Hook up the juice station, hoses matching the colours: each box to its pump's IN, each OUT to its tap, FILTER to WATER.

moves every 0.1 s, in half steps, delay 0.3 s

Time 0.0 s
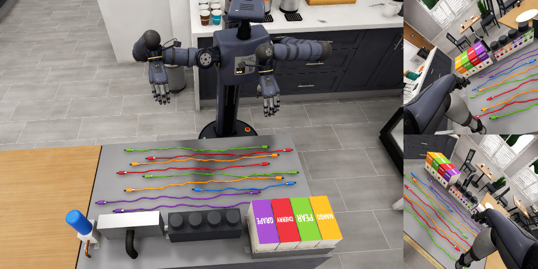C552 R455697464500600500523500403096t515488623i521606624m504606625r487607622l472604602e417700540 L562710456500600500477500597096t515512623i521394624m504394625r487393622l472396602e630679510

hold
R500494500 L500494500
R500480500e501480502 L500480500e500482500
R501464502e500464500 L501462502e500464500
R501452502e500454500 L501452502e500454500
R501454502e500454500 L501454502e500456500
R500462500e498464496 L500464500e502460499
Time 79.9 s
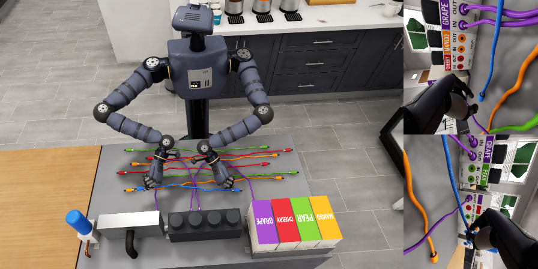C552 R429772390425559470537500407000t514546622i515563628m507545563r490543556l478542551e385716452 L529785399571571500501500600006t515468625i515438626m506456574r490460566l479461559e565725456

L501520482
L500532480e481508498
L501540482e485512500
L502534490
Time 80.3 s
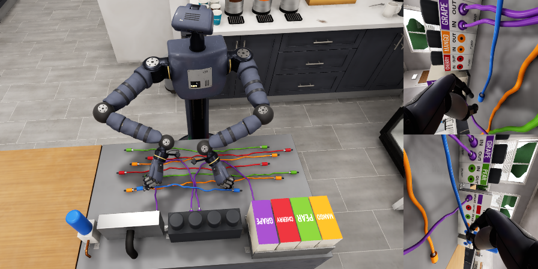C552 R429773390425559470537500407000t514546622i515563628m507545563r490543556l478542551e385716452 L529786399571571500501500600006t515468625i515438626m506456574r490460566l479461559e565726456

L504522498
L502510499
hold
hold
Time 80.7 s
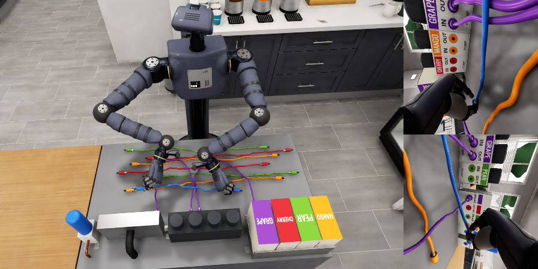C552 R429773390425559470537500407000t514546622i515563628m507545563r490543556l478542551e385716452 L529793395571570500501499600006t515468625i515438626m506456574r490460566l479461559e562729456

hold
Rt509541469i514440458 Lt500495500i501505500
Rt509543468i515439456 L501498502
Rt509543467i515439455 Lt500495500i501506500
Lt500495500i500506500
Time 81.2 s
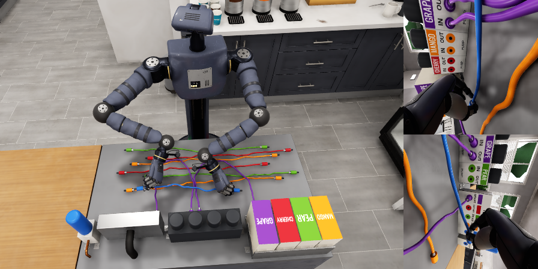C552 R429773390425559470537500407000t514546622i515563628m507545563r490543556l478542551e385716452 L529795395571571500501500600006t515468625i515438626m506456574r490460566l479461559e562729456

Lt501490496i501510496
Lt503470487i505529486m500500497r500500497l500500498
Lt507455473i510543471l501500497
Lt507452469i511547466m500500497r500500497
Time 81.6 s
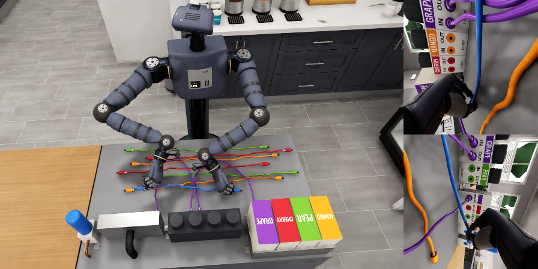C552 R429773390425559470537500407000t514547622i515563628m507545563r490543556l478542551e385716452 L529795395571571500501500600000t515464625i516443626m506456574r490460566l479461559e562729456

Lt508452468i511547465m500500497r500500497l501499497
Lt508452467i512548464m500500497r500500497
Lt508452466i512549462m500500497r500500497l500500498
Lt508452465i512550461m500500497r500499497l500500498
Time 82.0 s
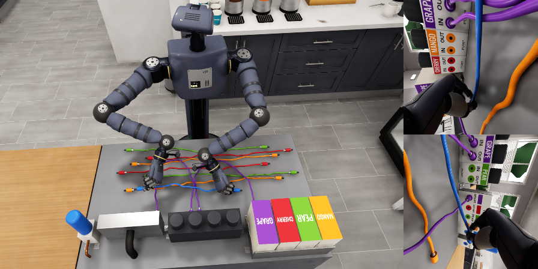C552 R429773390425559470537500407000t514547622i515564628m507545563r490543556l478542551e385716452 L530795395571571500501500600000t515461624i516444626m506456571r490460563l479461557e562729456

L500492500t509452465i513551461m500500497l500499498
R500500500503500501500 L500476500498500501500m500500497r500499497l500499498
R500500500505502502500 L500458500494500501500m500500497l500499498
R499500498510504502500 L501440502491500500500
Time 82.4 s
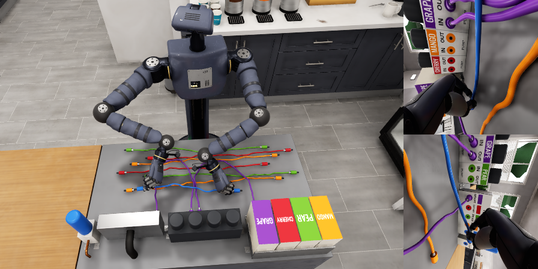C552 R429773390425559470537500407000t514548622i515564628m507545563r490543556l478542551e385716452 L530795395571571500501500600000t515458623i516441626m507456567r490460559l479460554e562729456

R500500500510504502500 L501446502493502499500m500499498r500499499l500499499
R500498500 L500470500
hold
Lr499499499
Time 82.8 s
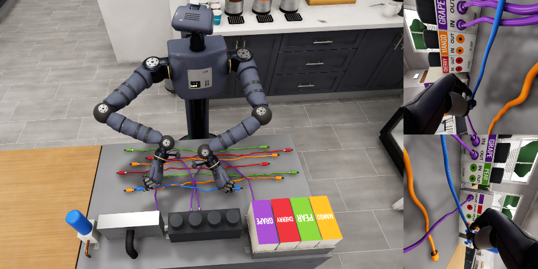C552 R429773390424559474535504407000t514548622i515564628m507545563r490543556l478542551e385716451 L530787395571571497501503600000t515458623i516440626m507456564r490459557l478459551e564726455

hold
R492496502506504504500t509539471i514439459 L495482504496500500500t508456468i512551464
R480490500517512508500t509537473i514440461 L489448510489502501500t508457471i512550467e507470497
R464478499523514507500t508536474i513441463 L474426521485502500500t507458472i511549468
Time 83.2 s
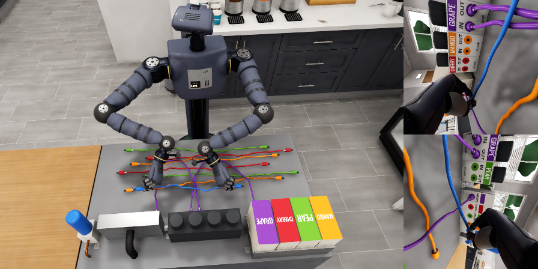C552 R429773390423559476535506406000t514548622i515564628m507545563r490543556l478542551e386715451 L530783395571570495502505600000t515458623i516440626m507455563r490458556l478458551e565724455

R447470500522512505500t508535475i513442464 L453428537481500502500t507459473i511548469
R435462502516500506500t508535476i513442465 L433438546480502500500t507460474i511548470
R431460503510484507500i512443466e446470545 L427444542483508497500i511547471
R434464504505472506500t507534477 L429456533486514493500
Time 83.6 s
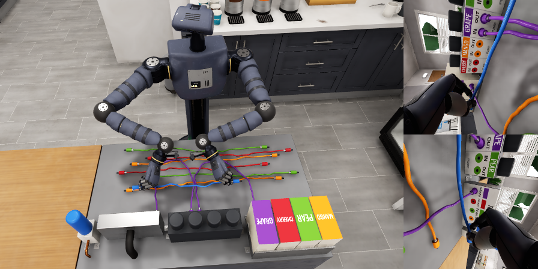C552 R423770390419558489527519406000t514548622i515564628m507545563r490543556l478542551e386714450 L526772398570570489503513599000t515458623i516440626m507455563r490457556l478458551e566719455

R443472504503468507500 L439472526488518488500t507461475
R452484505503466507500 L446488521488520484500
R456494505505464506500i512444467 L446498516488520484500t507463476i511548471
R456498505506464504500 L441504516487522486500e461528501
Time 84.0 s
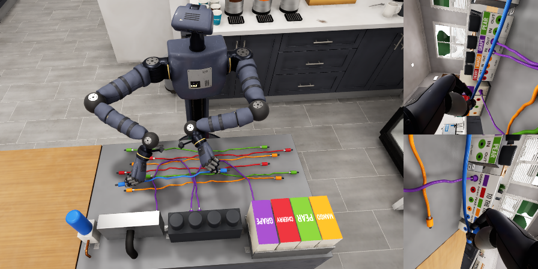C552 R409762390418555482538527411000t514547622i515564628m507545563r490543556l478542551e375708460 L511761405571566475511525596000t514456623i515439626m507455563r490457556l478458551e558715453

R453500504506464504500 L439504515486522489500e467546504
R453502504506464504500t507534477 L438504518487524495500t507463477e475552507
R456500505504464505500 L437502516488526499500e482548508
R453500504505464506500 L432502516490526502500e481550511
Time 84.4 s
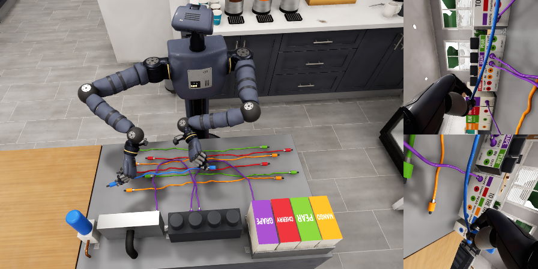C552 R399760390423552463558532425000t514547622i515564628m507545563r490543556l478542551e364707474 L499760408572555458529532590000t514456623i515439626m507455563r490457556l478458551e549717452

R449502504506464508500 L426502517489524505500e471550513
R447502500505464506500 L422502518490522507500e468552517
R448502498505464506500 L422502518492520506500e464556521
R453502493503462507500 L427500518494516507500e459534517
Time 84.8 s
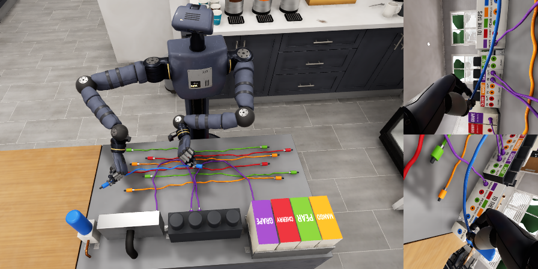C552 R390761390433551446574538444000t514547622i515564628m507545563r490543556l478542551e357708488 L484760411563550441544539581000t514456623i515439627m507455563r490457556l478458551e544727454

R458506491503462507500 L435500517497512508500e458508509
R464514484503464507500 L440506512502510510500
R468526478502464508500 L449516508508506512500
R476540472505466506500 L456528505510504513500
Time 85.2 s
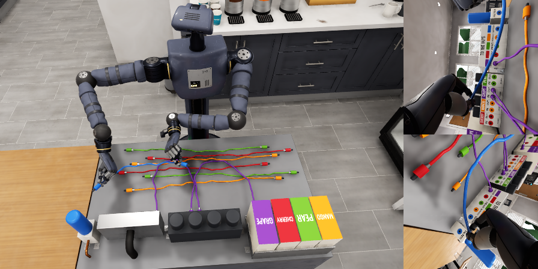C552 R380761389448550431584543467000t514547622i515564628m507545563r490543556l478542551e354709498 L467761414553550431552545572000t514456623i515439627m507455563r490457556l478458551e536737457

R482550466513474505500 L467538500511504510500
R488552459523482503500 L475540494512506508500
R493546452530492504500 L481534487513508505500
R500538447531500505500 L485530478514508502500
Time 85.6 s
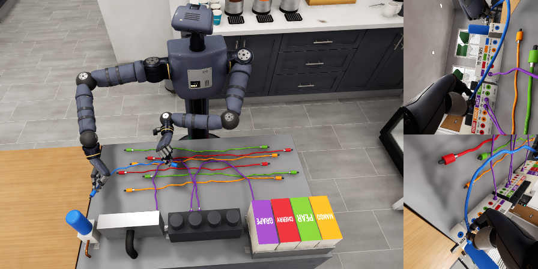C552 R373768383463551422587547489000t514547622i515564628m507545563r490543556l478542551e355709497 L456765416546557432551545573000t514455623i515439627m507455563r490457556l478458551e528740460

R503536444526502508500e549498405 L492528468516506497500
R502534451515502509500 L496528467517504494500
R501524464505502506500 L497522470513502494500
R501516482 L500516480507502497500
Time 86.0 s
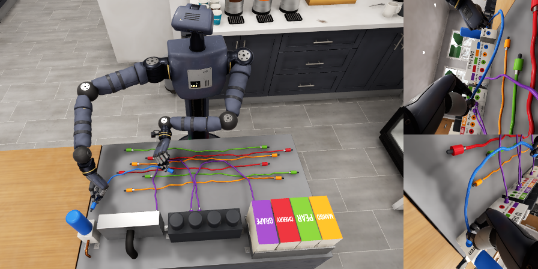C552 R372778373465565433586551504000t514547622i515564628m507545563r490543556l478542551e361709479 L452773412541565436554539575000t514455623i515439627m507455563r490457556l478458551e526743462

hold
L502500499500500500500
L501498502e498492496
hold
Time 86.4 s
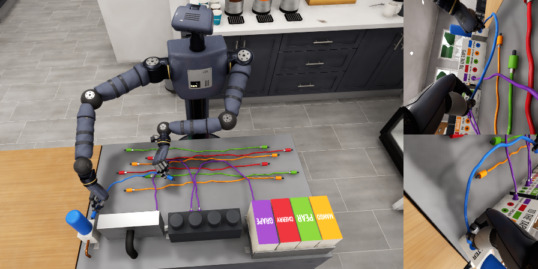C552 R372783367462567436584553505000t514547622i515564628m507545563r490543556l478542551e369710468 L451778407543569441556531577000t514455623i515439627m507455563r490457556l478458551e525742462

hold
hold
R506494495
R513490490
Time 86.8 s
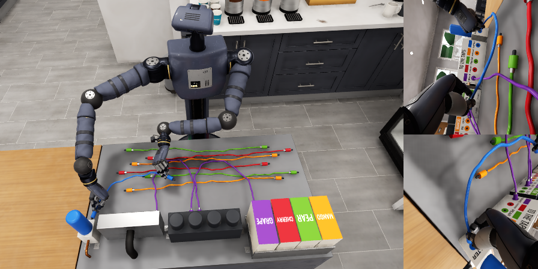C552 R372783367462567436584553505000t514547622i515564628m507545563r490543556l478542551e369710468 L451778407543569441556531577000t514455623i515439627m507455563r490457556l478458551e525742461

R512492488
R504498489
R498500492
R498500492
R498500492
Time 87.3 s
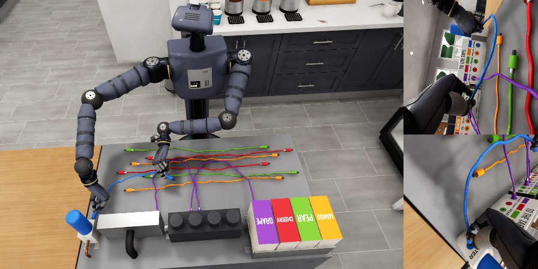C552 R374782365462566436584553505000t514547622i515564628m507545563r490543556l478542551e370710466 L452777407543568441556531577000t514455623i515439627m507455563r490457556l478458551e525742461

R498500490
R492500493
R487502491
hold
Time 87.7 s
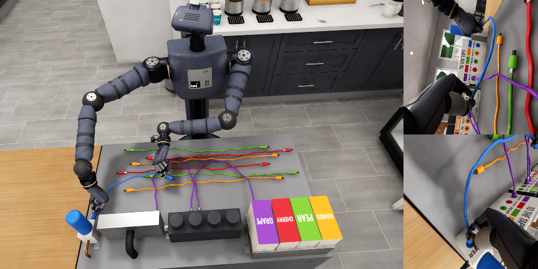C552 R374782363462567436584553505000t514547622i515564628m507545563r490543556l478542551e371711464 L451777407543568441556531577000t514455623i515439627m507455563r490457556l478458551e525742461

hold
hold
R490500483
R485500476
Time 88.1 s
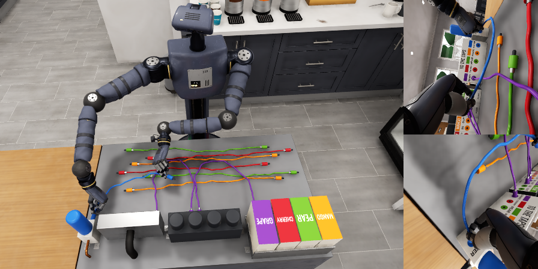C552 R372782363462567436584553506000t514547622i515564628m507545563r490543556l478542551e372712464 L452777407543568441556531577000t514455622i515438627m507455563r490457556l478458551e525742461

R488498468
R493498466
R498496461
R498498457
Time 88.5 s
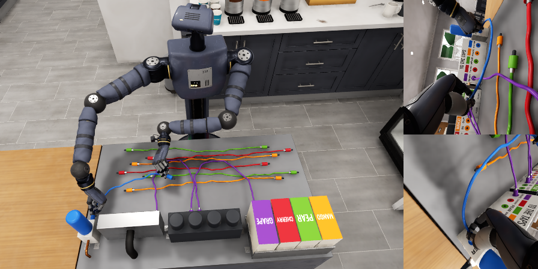C552 R371783362462567436584553506000t514547622i516564628m507545563r490543556l478542551e373713462 L452777408543568441556531577000t514454622i515438627m507455563r490457556l478458551e525742461

R500498458 L502506490502500499500
R500498458
hold
R501498460
